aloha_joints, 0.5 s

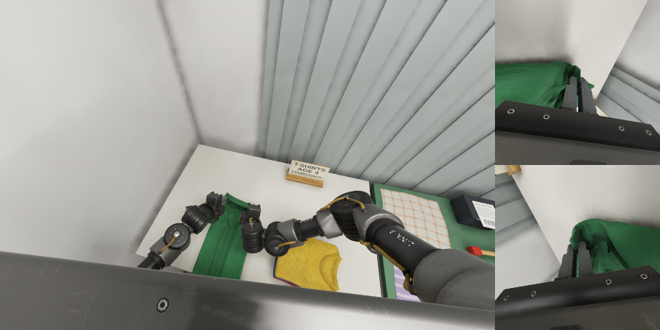R joints 47 3 -124 84 26 -77 15, 451 26 56, 75 8 -66, -66 11 -74, 6. L joints -5 16 -29 97 0 -38 -67, 478 149 56, 70 -26 -67, 67 -11 74, 5. Torso joints 915. Base. Head 6 54. Camera 123 8 821, 59 6 -81, 10 -99 0
[-0.091, 0.277, -0.498, 1.701, -0.007, -0.663, -1.174, 0.04, 0.819, 0.045, -2.170, 1.457, 0.445, -1.350, 0.268, 0.05, 0.915, 0.000, 0.000, 0.000, 0.104, 0.942]

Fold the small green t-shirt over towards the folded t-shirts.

[-0.086, 0.276, -0.497, 1.694, -0.013, -0.663, -1.169, 0.04, 0.814, 0.047, -2.160, 1.447, 0.438, -1.339, 0.266, 0.04, 0.915, -0.078, -0.001, 0.032, 0.103, 0.942]
